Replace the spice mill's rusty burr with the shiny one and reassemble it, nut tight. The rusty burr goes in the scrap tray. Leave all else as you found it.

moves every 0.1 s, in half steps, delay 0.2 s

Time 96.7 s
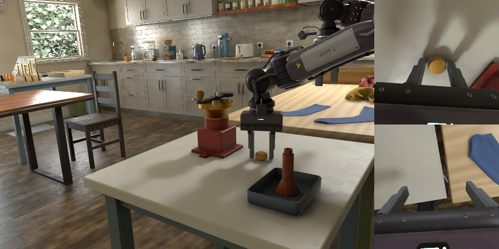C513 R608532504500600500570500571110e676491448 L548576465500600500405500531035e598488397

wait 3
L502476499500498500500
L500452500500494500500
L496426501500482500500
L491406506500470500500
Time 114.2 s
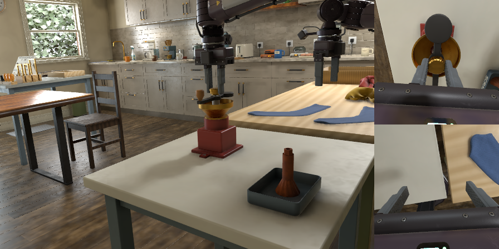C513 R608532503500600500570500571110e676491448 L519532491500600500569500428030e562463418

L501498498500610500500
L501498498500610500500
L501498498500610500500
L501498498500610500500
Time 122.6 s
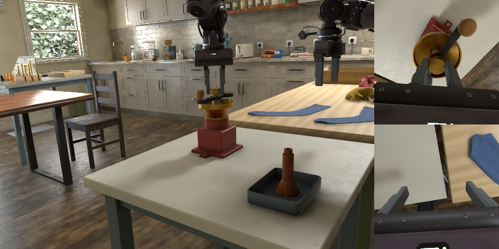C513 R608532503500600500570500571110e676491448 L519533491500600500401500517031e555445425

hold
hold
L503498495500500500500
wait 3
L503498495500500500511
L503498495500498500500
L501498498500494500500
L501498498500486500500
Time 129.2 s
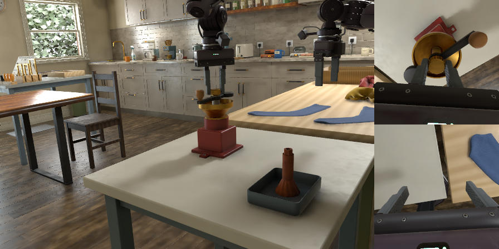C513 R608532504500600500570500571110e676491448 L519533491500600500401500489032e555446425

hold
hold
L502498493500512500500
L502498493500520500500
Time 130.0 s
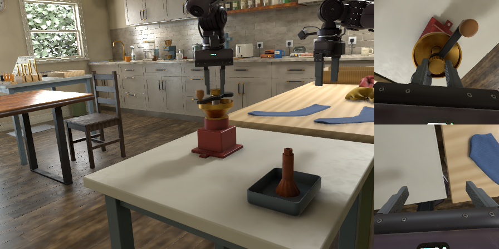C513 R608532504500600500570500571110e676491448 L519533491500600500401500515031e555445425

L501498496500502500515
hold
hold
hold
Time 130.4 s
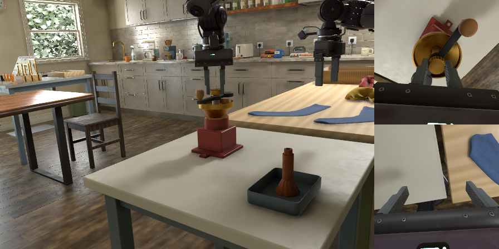C513 R608532504500600500570500571110e676491448 L519533491500600500401500515031e555444426

hold
hold
L505492495
L507472494
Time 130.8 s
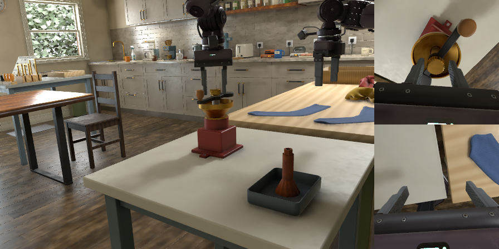C513 R608532504500600500570500571110e676491448 L518533491500600500401500516046e555444426

L507456494
L505468495
L505488497e504478515
Le511470524
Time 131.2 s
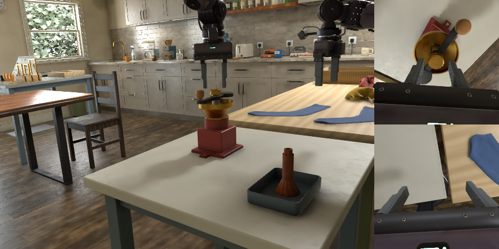C513 R608532503500600500570500571110e676491448 L519527491500600500401500516046e554444424

Le511470524
Le517474524
L503494495500500500540e514478521
L507478494501496502540e504486507
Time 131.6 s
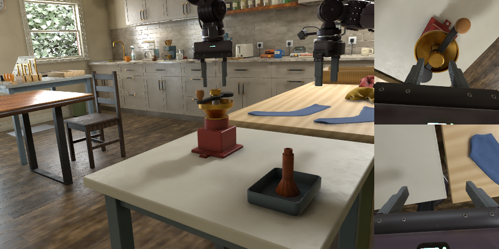C513 R608532504500600500570500571110e676491448 L519527491500600500401500516046e554440427

L513466493501490502540e485492490
L512460491500488500540e481496484
L511458493500488500540e487492491
L512458497502488499540e485470498
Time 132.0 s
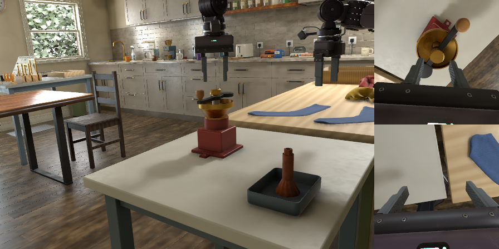C513 R608532504500600500570500571110e676491448 L519522491499600500401499512055e553437427

L524450498502484499533e474454488
L541440491500478500500e466444480
L551442489498476499500e476444481
L547452490498478499500e488456495
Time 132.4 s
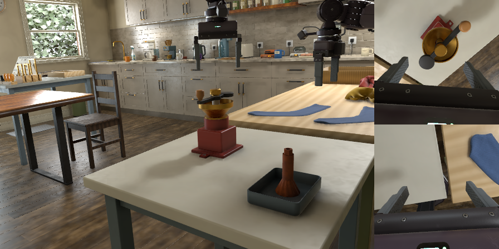C513 R608532504500600500570500571110e676491448 L523512491499600501400499500110e548432423

L536464495499484498500e495468497
L518482497500490500500e501482502
L506494498
hold
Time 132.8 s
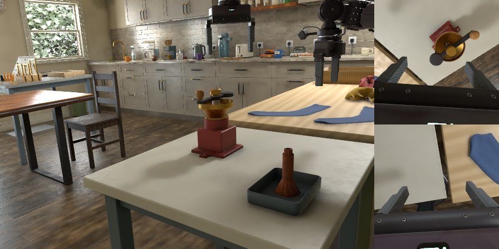C513 R608532503500600500570500571110e676491448 L531503490500600500401500486110e542422419

hold
hold
hold
L504500499
L504500499
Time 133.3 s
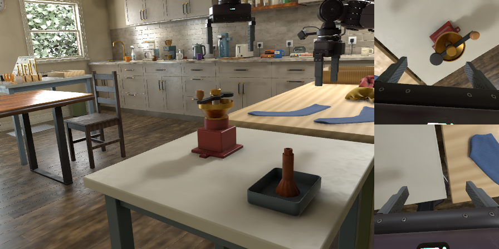C513 R608532504500600500570500571110e676491448 L531503490500600500401500485110e542421419

hold
hold
hold
hold
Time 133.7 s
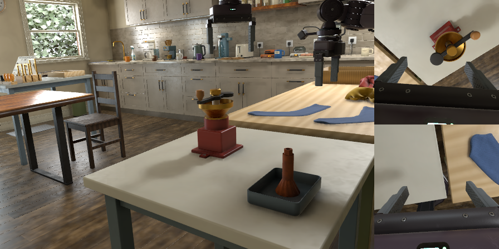C513 R608532504500600500570500571110e676491448 L531503490500600500401500485110e543421419

hold
hold
hold
hold
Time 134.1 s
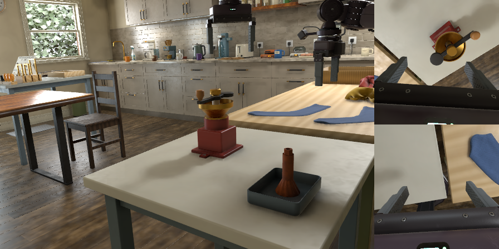C513 R608532504500600500570500571110e676491448 L531503490500600500401500485110e543421419

hold
hold
hold
hold
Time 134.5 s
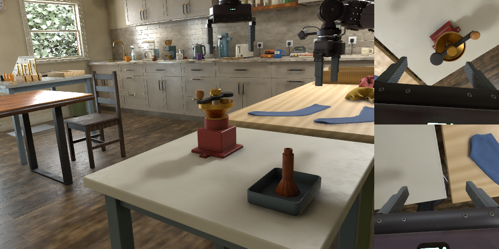C513 R608532504500600500570500571110e676491448 L531503490500600500401500485110e543421419

done
